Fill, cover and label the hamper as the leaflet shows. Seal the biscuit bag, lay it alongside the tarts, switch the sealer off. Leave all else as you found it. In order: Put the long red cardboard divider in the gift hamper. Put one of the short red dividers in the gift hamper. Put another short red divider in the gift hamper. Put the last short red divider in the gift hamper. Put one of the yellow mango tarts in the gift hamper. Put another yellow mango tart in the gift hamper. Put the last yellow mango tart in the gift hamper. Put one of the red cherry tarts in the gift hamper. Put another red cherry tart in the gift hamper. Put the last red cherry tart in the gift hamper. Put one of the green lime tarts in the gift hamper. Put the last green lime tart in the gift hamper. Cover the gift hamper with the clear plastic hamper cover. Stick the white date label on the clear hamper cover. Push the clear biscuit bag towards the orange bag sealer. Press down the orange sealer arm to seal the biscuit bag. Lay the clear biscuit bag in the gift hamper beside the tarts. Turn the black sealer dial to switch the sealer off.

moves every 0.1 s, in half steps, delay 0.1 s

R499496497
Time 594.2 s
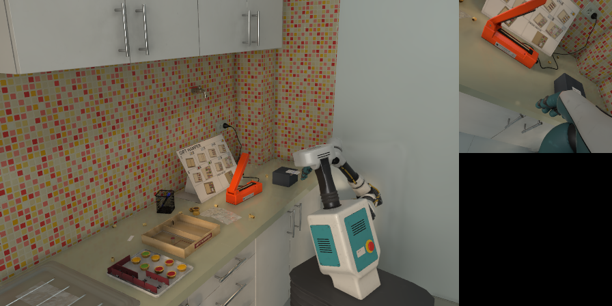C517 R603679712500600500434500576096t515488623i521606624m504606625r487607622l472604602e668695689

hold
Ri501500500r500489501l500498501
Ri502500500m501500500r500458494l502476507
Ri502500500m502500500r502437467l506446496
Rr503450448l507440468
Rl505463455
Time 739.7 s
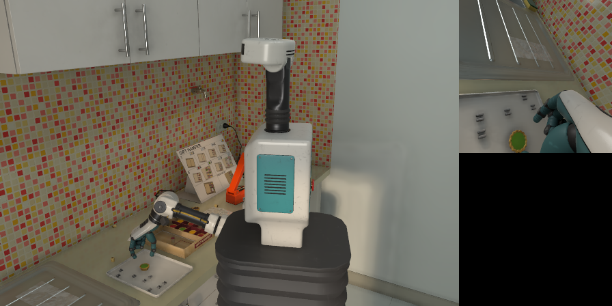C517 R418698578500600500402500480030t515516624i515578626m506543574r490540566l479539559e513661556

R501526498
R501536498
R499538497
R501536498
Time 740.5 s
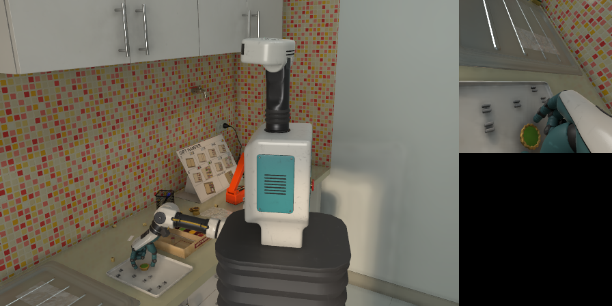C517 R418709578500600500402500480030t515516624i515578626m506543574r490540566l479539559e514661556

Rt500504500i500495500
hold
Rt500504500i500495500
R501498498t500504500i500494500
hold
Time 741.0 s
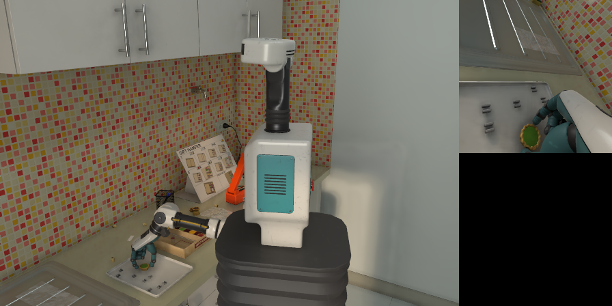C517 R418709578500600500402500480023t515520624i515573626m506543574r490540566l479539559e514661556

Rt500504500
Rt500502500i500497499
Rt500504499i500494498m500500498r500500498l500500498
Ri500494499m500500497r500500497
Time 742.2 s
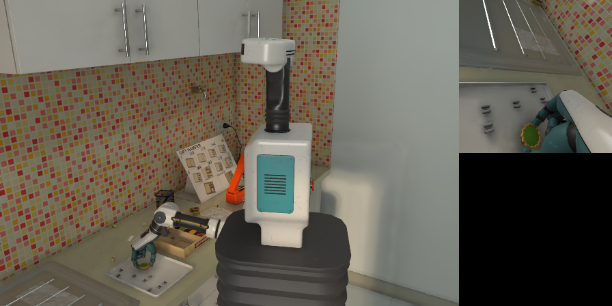C517 R418706578500600500402500480020t515522624i515570626m506543568r491541561l479540555e514661556

R522440533
R539444560
R551450579
R558456588
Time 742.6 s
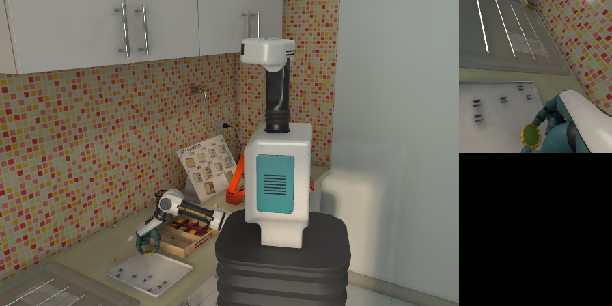C517 R424695589500600500402500480020t515522624i515570626m506543568r491541561l479540555e520660568

R560460590
R561468593
R563478594
R566488597
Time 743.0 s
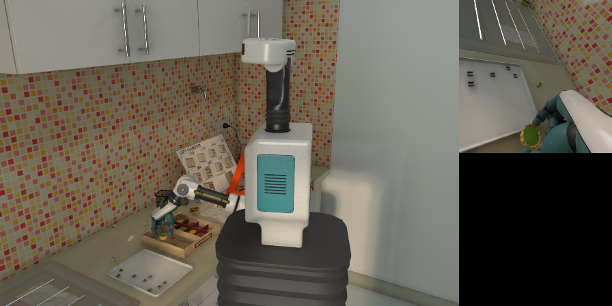C517 R436689608500600500402500479020t515522624i515570626m506543568r491541561l479540555e535652592

R564496596
R563502598
R563506598
R563508598
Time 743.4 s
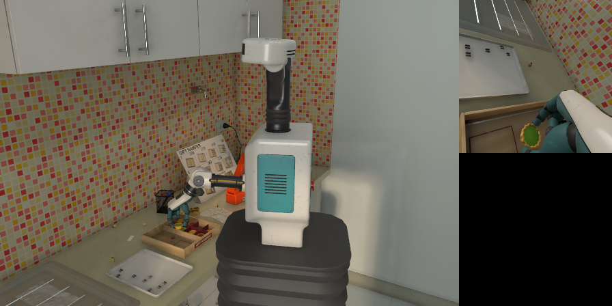C517 R449690627500600500402500479020t515522624i515570626m506543568r491541561l479540555e548634611

R564510596
R562508596
R558506588
R545508571
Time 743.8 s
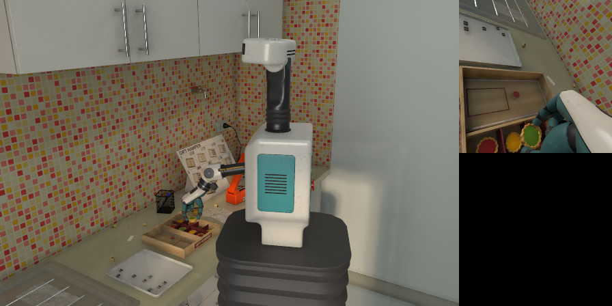C517 R462692647500600500402500479020t515522624i515570626m506543568r491541561l479540555e553618620

R528518541
R511518517
R504510501
hold
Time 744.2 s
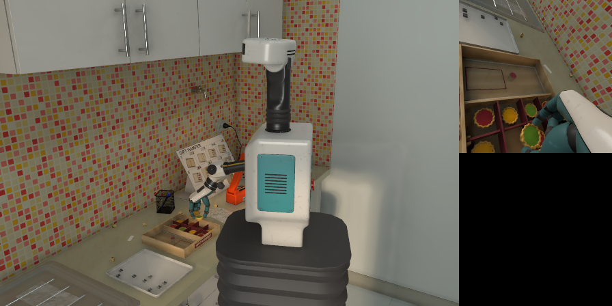C517 R465696653500600500402500479020t515522624i515570626m506543568r491541561l479540555e552619620

hold
R499508497501502498500
R498522499
R498530499
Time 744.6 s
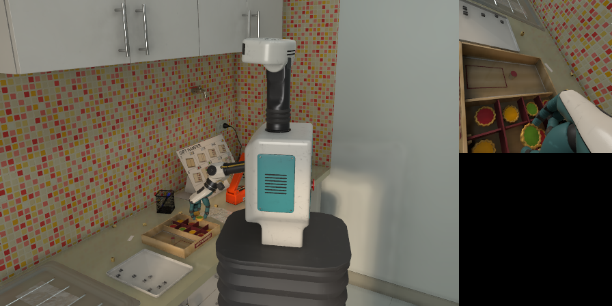C517 R465698653500600500402500480020t515522624i515570626m506543568r491541561l479540555e551622619

R498530499
R501526498
R499522496
R501514496
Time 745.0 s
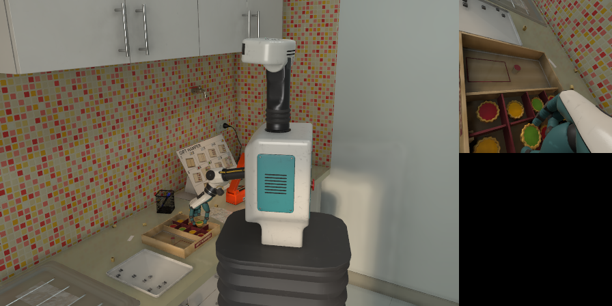C517 R465704653501600500402500480020t515522624i515570626m506543568r491541561l479540555e549627616

Rt499504500i501494499r499501499l500500499
hold
hold
hold
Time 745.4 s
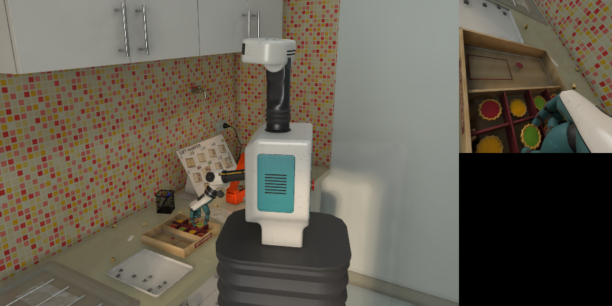C517 R465705653500600500402500480020t515521625i515569625m506543568r490542560l478540554e548628615

Rt500504499i501496499
Rt500501500i500499500
Rt500499500i500501500
Rt500497500i500503500
Rt500496500i500504500
hold
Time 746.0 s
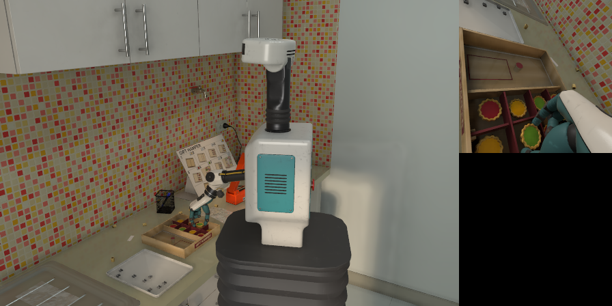C517 R465705653500600500402500480022t515520624i515572626m506543568r490542560l478540554e548628615

Rt500496500
Rt499496500i500501500
R501496498t499495500
R501494498
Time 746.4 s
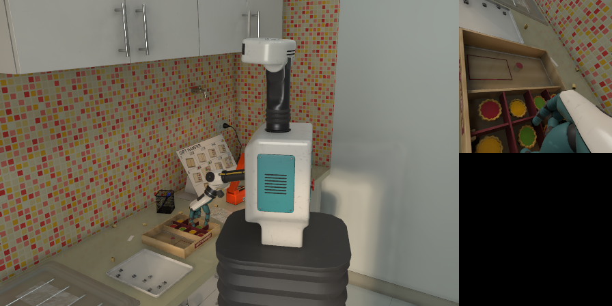C517 R465705653501600500402501480024t516519624i515573626m506543568r490542560l478540554e548628615

Rt498495500
R501490498t498495500
R501488498
Rt498495500
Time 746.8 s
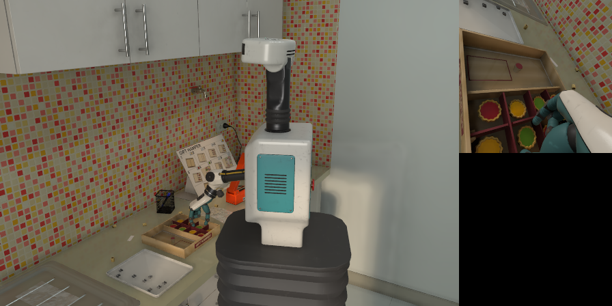C517 R465704653500600500402500480027t516517624i515574626m506543568r490542560l478540554e549627616

Rt497496500
hold
hold
R501482498
R501466498
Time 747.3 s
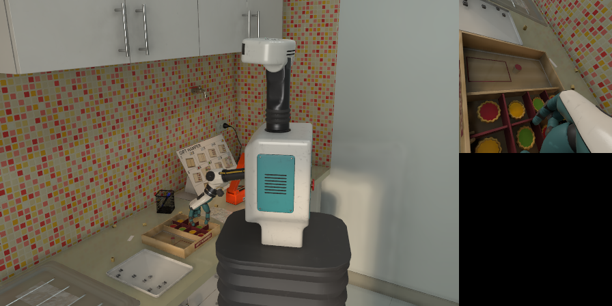C517 R465703653500600500402500481027t515517624i515574626m506543568r490542560l478540554e549627616

R502452501t497496500
R501450498
R501456498t501504500i500501500m500500503r500500502l500500502
R499466496t502505500m500500505
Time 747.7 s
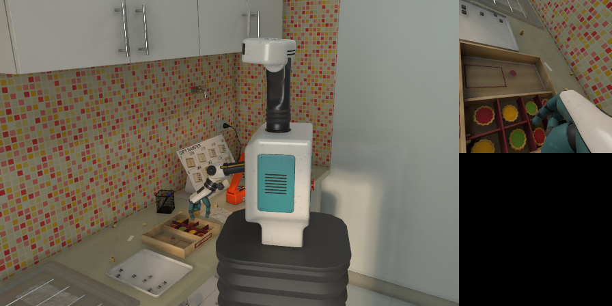C517 R465694653501600500402501480030t513514624i515574626m506543568r490542560l478540555e552618621

R499480496t502505500m500500505
R499490497r500500502l500500502
Rm500500502
Rr500500502
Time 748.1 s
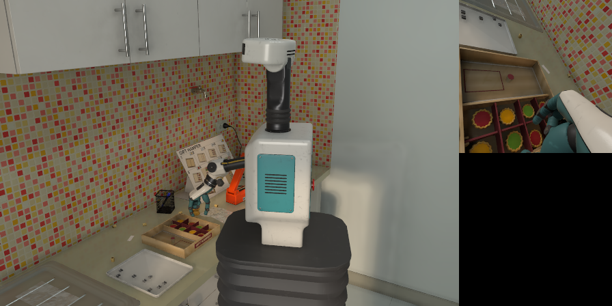C517 R465692653501600500402501480026t515519624i515575626m506543574r490542564l478540558e553615622

Rr500500502l501500501
Rl501500501
Rr500499501
R499496496r500499501l500499501
hold
Rr500499501
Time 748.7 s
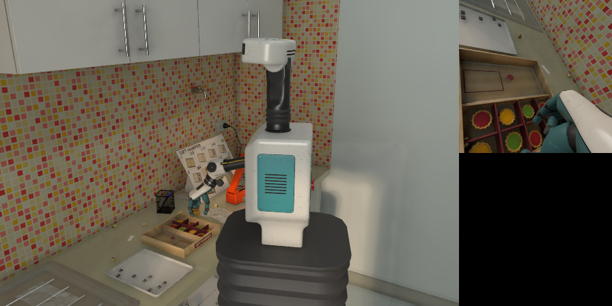C517 R465692653501600500402500480026t515519624i515575626m506543574r490540566l478539559e553615622

hold
Rl501500500
hold
Ri500501500m500500501
Rt500493501i501509501m499501511
Rt500482501i504519501m498512532
Rt500474499i507526499m498542546
Rt501477498i506520498m500554538
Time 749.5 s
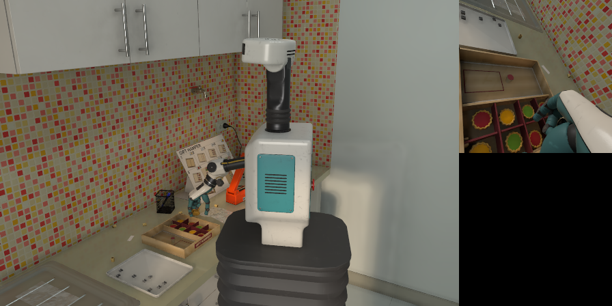C517 R465692653501600500402500480048t514507626i518590627m505548598r490540566l479539559e553615622

Ri505511498m502548517
Ri502504499m502526502
Rm501511499
hold
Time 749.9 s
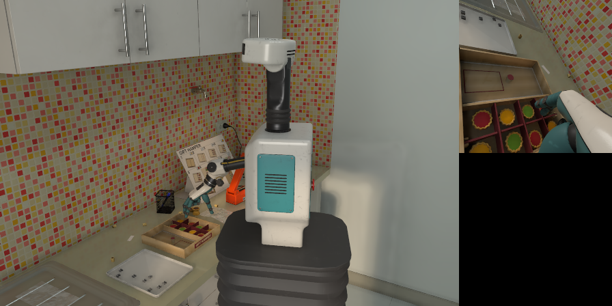C517 R465692653501600500402500480096t515488623i524605624m506604626r490540566l479539559e553615622

R491498489t500516501i500488501m500489500
R476496473
R457496453t499513500i500488500m500489499
R441496437t499511500i500490500m500489500
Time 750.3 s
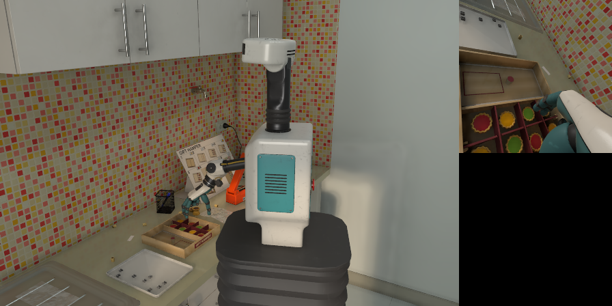C517 R461692649501600500402500480075t515504624i523593626m506594625r490540566l479539559e552620620

R429498425t500514500i500489500m500488500
R422498418t500514500i500489500m500488500
R422498420502498501500t500511500i500489500m500488500
R428496426t500508500i500488500m500488500
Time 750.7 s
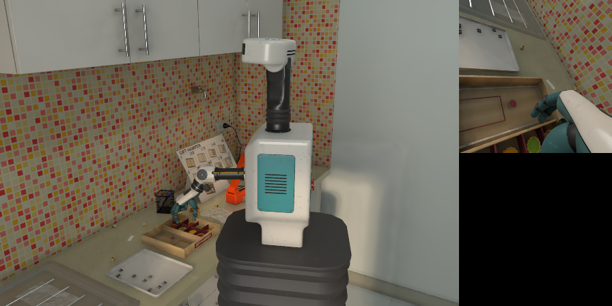C517 R448692635501600500402501480048t515518624i523580626m506581625r490540566l479539559e542637609

R446504443t500499500i500499500m500499500
R471518467t501504499i500498499m500498499r500500498l500501498
R491524489t500499500i500498500m500499500r501500500l500500501
R499514497499500502500t500504499i500495499m500495499r500500499l500500499
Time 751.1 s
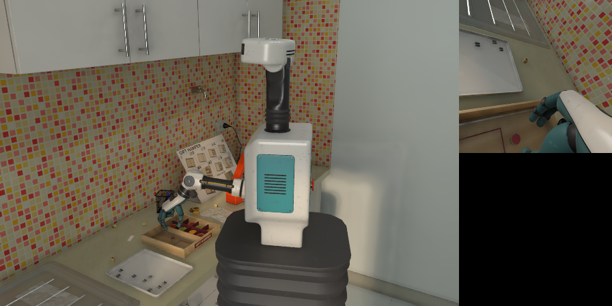C517 R439695626501600501402501479037t515522624i523574625m506575625r490540565l479539558e535645601

Ri500496500r500500498l500500498
Rt500501500i501500500m501500500r500500501l500500501
Rt500503500i500499500m500499500r500501500l501500500
R501498498t500499500i500501500m500500501r500500502l501500502
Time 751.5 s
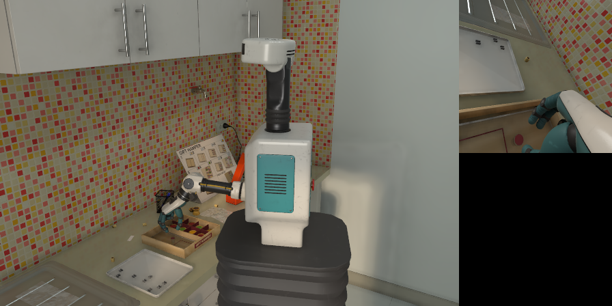C517 R439696626500600500402500479031t515525624i524570625m506571625r490540565l479539559e535645601

R501512498t500503500i500498500m500498500r500500499l500500499
R503528497t500500501i500500501m500501500r500500501l500500501
R503538497t500503500i500498500m500499500r500500498l500500499
R501538498t500498500i499500500r500500501l500500501
